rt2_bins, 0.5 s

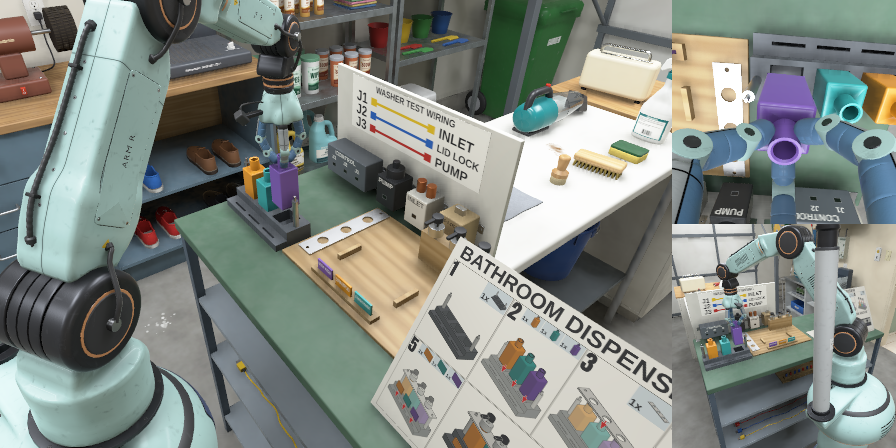R 515 167 191, -2 -1 -100, 64 77 -2, 17, tips 0 -16 145, 15 8 145, -14 8 144. Base. Camera -121 -491 679, 63 51 -59, 63 -78 1

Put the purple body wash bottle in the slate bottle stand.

0 127 129 106 128 129 128 252 128 126 129 130 129 130 125 129 130 128 128 128
